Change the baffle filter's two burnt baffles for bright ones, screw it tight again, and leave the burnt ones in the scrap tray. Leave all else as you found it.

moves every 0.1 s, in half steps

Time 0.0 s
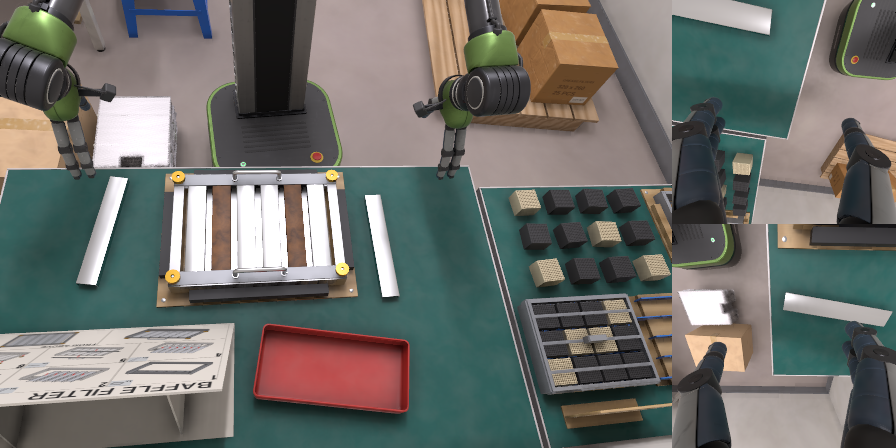C562 R410683380500600500521500402126t500425646i512574647m488574647e430601444 L575683394500600500479500598126t500575645i512426647m488426647e563588453

R502498504t500501500i500499500m500499500 L500496506t500499500i500501500m500501500
R508500506486504501500t500509500i500491500m500491500 L498496508500508500500t500491500i500509500m500509500
R519500513468512504500t500512500i500488500m500488500 L495498512500518500500t500488500i500512500m500512500
R539500524456536501500t500511500i500489500m500489500 L489498519500540500500t500489500i500511500m500511500
R564500536456570497500t500510499i500490499m500490499 L482500531500568500500t500489500i500511500m500511500
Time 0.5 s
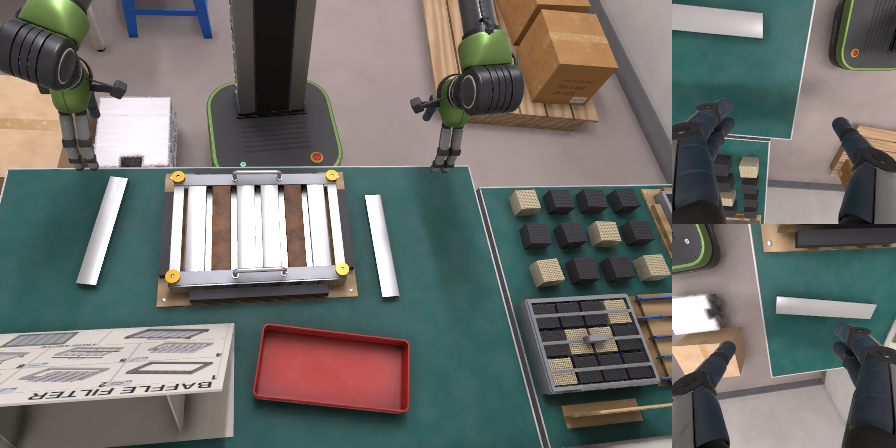C562 R414684381498599484509484402107t500437646i512561647m488561647e432608455 L574683396500600500493500600108t500563646i512438647m488438647e561590455

R586500543469600488500t500511500i500489500m500489500 L476502539500592500500t500489500i500511500m500511500
R600502546491622479500t500511500i500489500m500489500 L471504544500608500500t500489500i500511500m500511500
R608504544513626475500t500512500i500488500m500488500 L469504544500616500500t500489500i500511500m500511500
R610506542536622472500t500511500i500489500m500489500 L469504546500620500500t500489500i500511500m500511500
R612506542542616474500t500511500i500489500m500489500 L469504546500620500500t500489500i500511500m500511500
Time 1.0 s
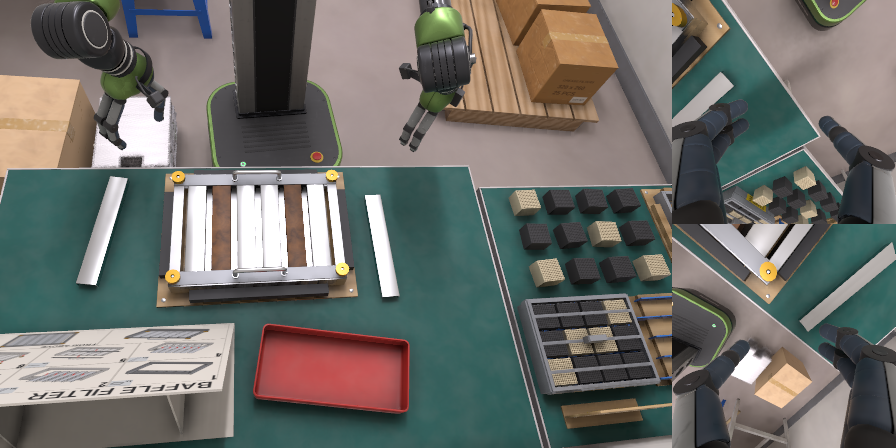C562 R434685390495599488433488427074t500454646i512545647m488545647e436614469 L568684404499600500564501577075t500547646i512454647m488454647e552605472

R614504545531614480500t500511500i500488500m500488500 L469504548500622498500t500489500i500512500m500512500
R615504549517618487500t500512500i500488500m500488500 L469504548500622498500t500489500i500512500m500512500
R615504553506622492500t500504500i500498500m500498500 L469502550500622498500i500507500m500507500
R615502553502624494500t500512498i500491499m500491499 L469502550500622500500t500488498i500509499m500509499
R615504551500624496500t500503500i500496500m500496500 L469504548500622500500t500497500i500503500m500503500
